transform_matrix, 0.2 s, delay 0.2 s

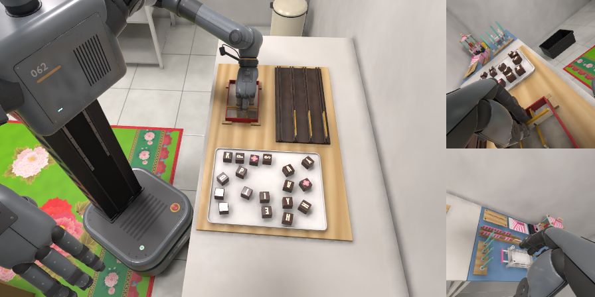R 461 -258 456, 1 -1 -100, 100 0 1, 96, tips 17 -13 122, 29 106 123, 6 107 125, -18 107 121. L 344 399 53, 3 -7 -100, -52 85 -8, 0, tips 16 -39 124, 24 -53 125, 6 -54 125, -14 -43 56. Camera 731 -229 890, -34 44 -83, 82 57 -3
right matrix: -0.003 1.000 0.007 0.461 1.000 0.003 -0.007 -0.258 -0.007 0.007 -1.000 0.456; gripper: 0.096; thumb: 0.017 -0.013 0.122; index: 0.029 0.106 0.123; middle: 0.006 0.107 0.125; ring: -0.018 0.107 0.121
left matrix: -0.854 -0.519 0.031 0.344 -0.519 0.852 -0.069 0.399 0.009 -0.075 -0.997 0.053; gripper: 0.000; thumb: 0.016 -0.039 0.124; index: 0.024 -0.053 0.125; middle: 0.006 -0.054 0.125; ring: -0.014 -0.043 0.056

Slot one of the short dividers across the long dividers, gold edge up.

right matrix: 0.002 1.000 0.006 0.461 1.000 -0.002 -0.004 -0.259 -0.004 0.006 -1.000 0.455
left matrix: -0.854 -0.519 0.031 0.344 -0.520 0.852 -0.068 0.399 0.009 -0.074 -0.997 0.043; thumb: 0.019 -0.051 0.119; index: 0.023 -0.044 0.122; middle: 0.006 -0.048 0.122; ring: -0.013 -0.043 0.056
